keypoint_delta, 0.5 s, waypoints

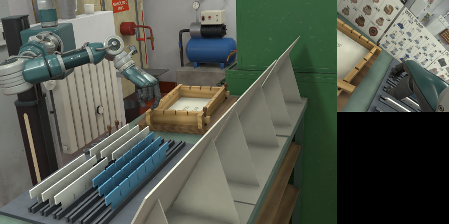R -98 418 1262, 1 100 0, 91 -1 -41, 22, tips 15 28 125, 24 65 126, 6 65 126, -10 40 66, -21 39 60. Base. Camera 551, -2 34 94, 100 7 0

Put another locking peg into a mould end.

R370518468496501506503501500t500500500r500500500l500500500 B500500500
